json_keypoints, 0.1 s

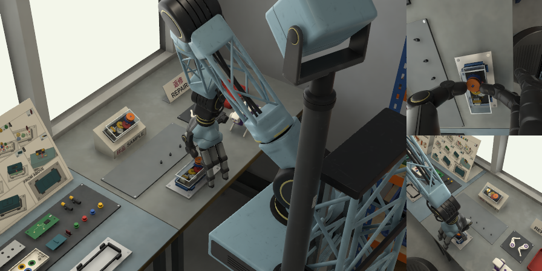R 524 -113 857, 11 2 -99, -99 12 -11, 23, tips 0 -26 157, 30 95 176, 0 20 159, -30 95 176. Camera -540 1043 2237, 52 -57 -63, -73 -68 1
{"arm": {"points": [511.1, -114.7, 976.0, 545.5, -115.2, 859.1, 503.4, -109.9, 854.4], "thumb": [0.0, -25.9, 157.0], "index": [30.3, 95.3, 176.5], "middle": [0.0, 20.1, 158.9], "ring": [-30.3, 95.4, 176.3]}}

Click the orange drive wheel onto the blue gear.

{"arm": {"points": [511.1, -114.1, 975.9, 537.4, -113.5, 858.0, 510.2, -110.1, 855.2], "thumb": [0.0, -15.2, 153.4], "index": [30.3, 95.2, 176.5], "middle": [0.0, 6.5, 153.4], "ring": [-30.3, 95.3, 176.3]}}
